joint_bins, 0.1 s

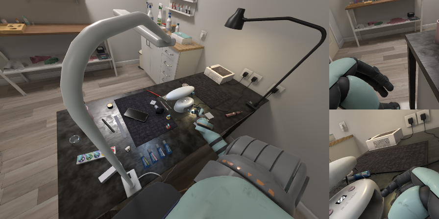R joints -20 26 21 114 -8 -48 146, 368 -565 53, 89 -9 -44, -10 -99 0, 29, tips 12 11 104, 13 68 105, 5 37 62. L joints 5 23 26 127 86 -103 56, 418 311 117, 10 -56 -82, -99 -17 0, 17, tips 13 -24 104, 20 -54 105, 6 -54 106. Torso joints 209. Base. Head -40 41. Camera 141 -55 579, 46 -49 -74, -64 -76 11

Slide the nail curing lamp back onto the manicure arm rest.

133 129 128 124 129 127 127 91 128 128 128 128 128 128 128 128 128 128 128 128 128 128 128 128 55 128 128 128 128 128 128 128 128 128 128 128 128 128 128 128
